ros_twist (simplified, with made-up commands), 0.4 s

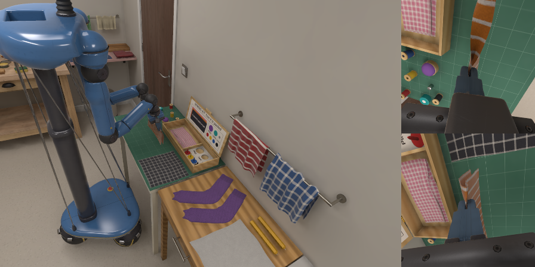R 423 -99 177, 22 0 -98, -98 1 -22, 2. L 425 58 178, 22 0 -98, -98 1 -22, 3. Base. Camera -56 -1277 1108, 45 66 -60, 86 -50 10

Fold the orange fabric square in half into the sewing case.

right_twist: {linear: {x: 0.111, y: -0.024, z: 0.023}, angular: {x: 0.00, y: -0.15, z: 0.00}}
right_gripper: {position: 0.000}
left_twist: {linear: {x: 0.108, y: -0.025, z: 0.022}, angular: {x: -0.01, y: -0.15, z: 0.00}}
left_gripper: {position: 0.005}
cmd_vel: {linear: {x: 0.000, y: 0.000}, angular: {z: 0.000}}
